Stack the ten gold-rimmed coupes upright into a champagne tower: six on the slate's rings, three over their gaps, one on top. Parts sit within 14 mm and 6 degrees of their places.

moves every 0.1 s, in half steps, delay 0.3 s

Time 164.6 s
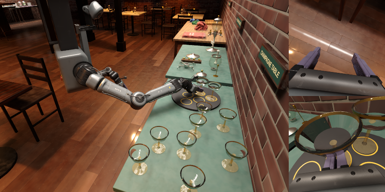C531 R612664536584545530534500406016e491643470 L452730644549587498492502400094e346683627

hold
hold
R495498498
R487494494
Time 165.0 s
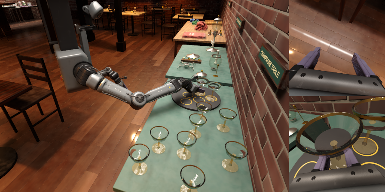C531 R612664536584545530534500406041e491643470 L452730644549587498492502400094e346683627

R474488486501502502500e486514473
R457482474501504502500e479520457
R445480456500508500500
R438482437501512497500
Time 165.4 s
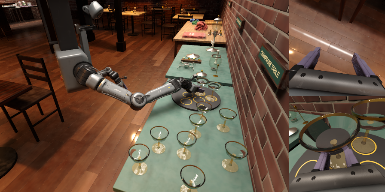C531 R608662534584545529533500405041e490645467 L452730644549587498492502400094e346683627

R435484423501516497500
R437490416500518500500
R442494410500520500500
R447498406501520497500e451488419
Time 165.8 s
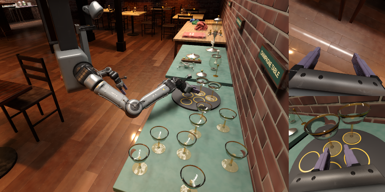C531 R596658521587544522525500403041e482648450 L452730644549587498492502400094e346683627

R450500403501518497500e449480420
R451502400499518498500
R456502397499518498500
R462504397499518498500
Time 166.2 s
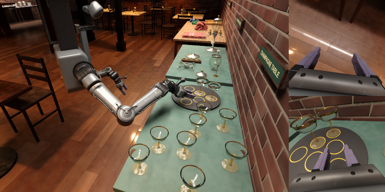C531 R584658501590543510511501401041e472645432 L452730644549587498492502400094e346683627

R473506402500518500500
R482506411500516500500e474422456
R492504420500514500500e486406467
R501504434500512500500e488442479
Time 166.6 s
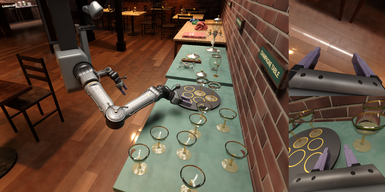C531 R575658478591541498497500400041e462630416 L452730644549587498492502400094e346683627

R506504445500510500500e482504489
R505508458500508500500e481528494
R504504475500506500500
hold
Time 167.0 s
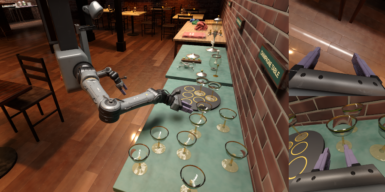C531 R575659462590541489487501401041e459620411 L452730644549587498492502400094e346683627

R503498497
hold
hold
hold
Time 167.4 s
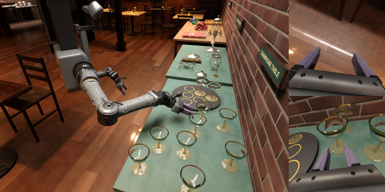C531 R576660460590541487486501401041e458621411 L452730644549587498492502400094e346683627

hold
hold
R501500502
hold
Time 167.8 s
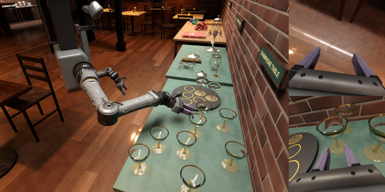C531 R576660460590541487486501401041e458621411 L452730644549587498492502400094e346683627

R498500501
hold
R500502500
R510506499e506504504
R526512495498500501500e515512512
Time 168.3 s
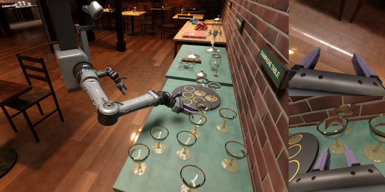C531 R575660460590541487486501401041e458621411 L452730644549587498492502400094e346683627

R542518492e517532518
R554524492
R557528493
R551524495
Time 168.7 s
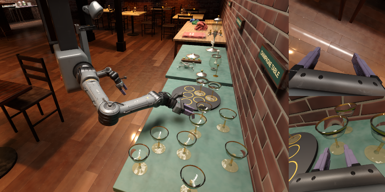C531 R579662459590541487486500401041e460625413 L452730644549587498492502400094e346683627

R539518495
R526514495
R516508497
hold
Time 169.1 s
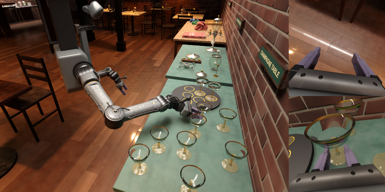C531 R591667458590542487486500401041e465636420 L452730644549587498492502400094e346683627

hold
R498500501500500500460
R500500500499500498460
R500500500500500500460
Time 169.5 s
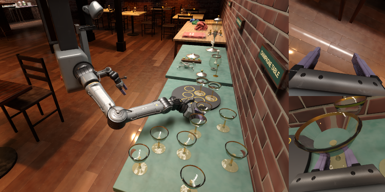C531 R594668458590541487486500401041e465637422 L452730644549587498492502400094e346683627

hold
R500500500500500500462
hold
hold
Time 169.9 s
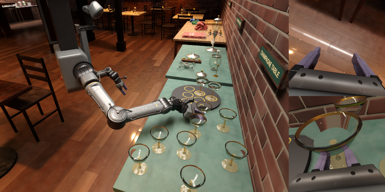C531 R594668458590541487486500401023e465637422 L452730644549587498492502400094e346683627

hold
hold
R498494501
R499486503
R498470513500496500500
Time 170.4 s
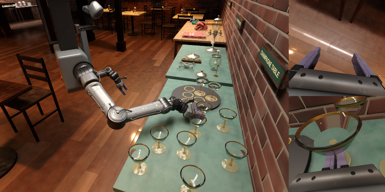C531 R594668458590541487486500401008e465637422 L452730644549587498492502400094e346683627

R496456527500494500500
R494446544500490500500
R490444565500486500500
R488452582502486499500
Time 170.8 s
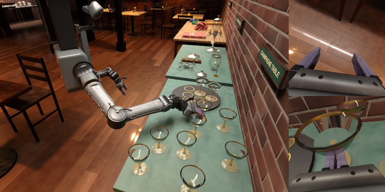C531 R593661462590541490489499401008e466636421 L452730644549587498492502400094e346683627

R488466595502486499500
R490480601500486500500
R493488602500486500500e526532544
R498494598500486500500e525534548
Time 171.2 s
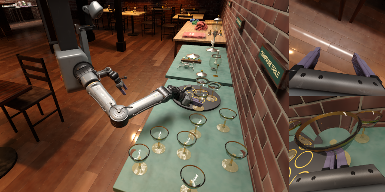C531 R591653478591541499499500400008e469637425 L452730644549587498492502400094e346683627

R503500590500486500500
R509502575499488498500
R512504559501492497500
R510504541500494500500
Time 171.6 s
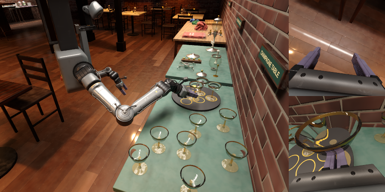C531 R590651499591542508509500400008e475644436 L452730644549587498492502400094e346683627

R508504525500494500500
R505502513
hold
hold
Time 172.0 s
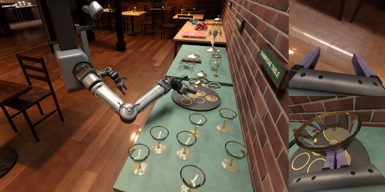C531 R592652510590541513515500401008e479646442 L452730644549587498492502400094e346683627

hold
R502498499
R504500501
R513506502
R524512502
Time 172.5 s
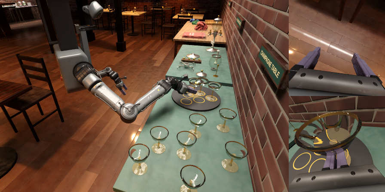C531 R592652510590541514515500401008e479646442 L452730644549587498492502400094e346683627

R534518505
R538526506501500502500
R538528506
R533528504
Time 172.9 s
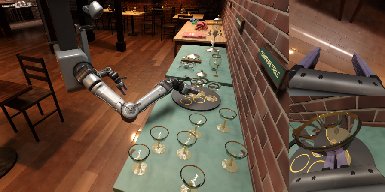C531 R598656511590541514515500401008e481646445 L452730644549587498492502400094e346683627

R522526503
R513522502
R504516501
R502510499
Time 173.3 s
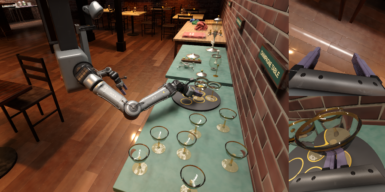C531 R604661512590542514515500401008e483647451 L452730644549587498492502400094e346683627

hold
R500502500
hold
hold
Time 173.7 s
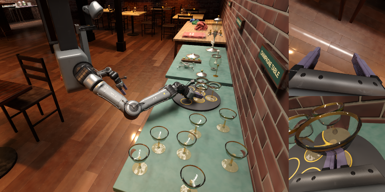C531 R605664512590542514515500401008e483647451 L452730644549587498492502400094e346683627

R500498500500500500533
hold
hold
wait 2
R500502500
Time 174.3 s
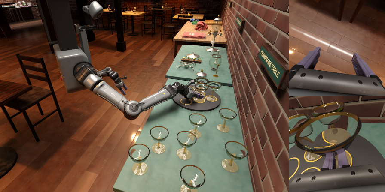C531 R605664512590542514515500401027e483647451 L452730644549587498492502400094e346683627

R497500499
R489496499
R478490497497500499500
R459482491498502501500
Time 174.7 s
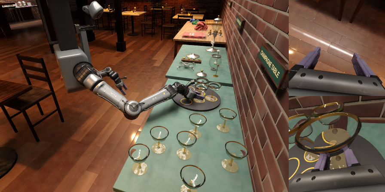C531 R605664512590542514515500401041e483647451 L452730644549587498492502400094e346683627

R442474484500504500500e476504460
R429468478500508500500
R418466471500510500500
R412466460500510500500
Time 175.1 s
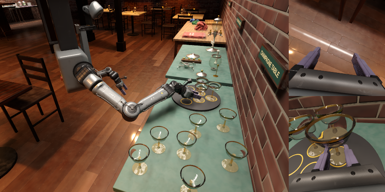C531 R594659509590541511513499401041e479647445 L452730644549587498492502400094e346683627

R413472449501510502500
R417482437501510502500e451484438
R425490430
R443498437e454444433
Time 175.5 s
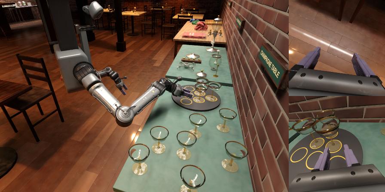C531 R575652500591542505505500400041e471645431 L452730644549587498492502400094e346683627

R460502446499502503500e466438444
R469504453e467448454
R468504456e454486463
R462506450500498500500e427546478
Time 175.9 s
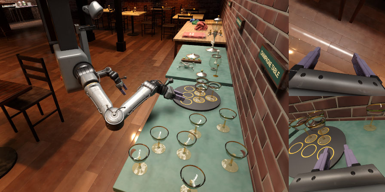C531 R563652487591542503503500400041e461634417 L452730644549587498492502400094e346683627

R458510440e413568486
R454508427
R451504418500500500500
R445504409
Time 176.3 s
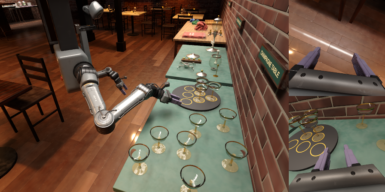C531 R556653477590543504504500400041e446640411 L452730644549587498492502400094e346683627

R441502408500502500500
R437502414500504500500
R432504420500504500500
R429508423501504502500
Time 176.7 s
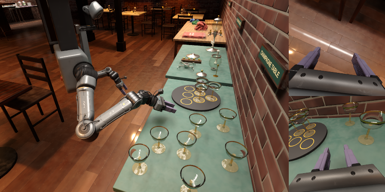C531 R544654457590543503504500400041e422651411 L452730644549587498492502400094e346683627

R425512424501504502500
R422514427498504501500e401524544
R422518432500504500500e408534559
R423520436500504500500e412520558
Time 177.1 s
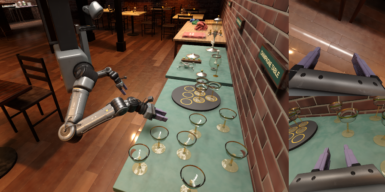C531 R526656438590544501501500400041e399655415 L452730644549587498492502400094e346683627

R424520431500504500500e425518558
R434514423500506500500e448518552
R450508416e467504528
R471498421500504500500
